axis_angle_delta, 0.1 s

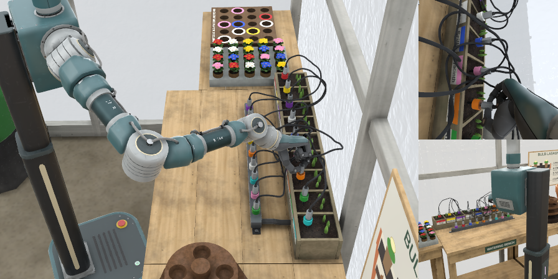R 595 -501 131, 23 -60 -77, 94 33 2, 3, tips 16 34 107, 18 58 109, 7 45 63, -10 43 55, -22 42 51. Base. Camera -39 -1353 1192, 28 69 -67, 92 -40 -3

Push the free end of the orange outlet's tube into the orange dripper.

position: -0.3 0.2 -0.9; rotation: 0.69 0.71 0.10 0.7; gripper: 0.0; thumb: 0.4 1.7 -1.0; index: 0.4 -1.8 -1.2; middle: 0.0 0.0 0.0; ring: 0.0 0.0 0.1; little: 0.0 0.0 0.0
base: 0.0 0.0 0.0
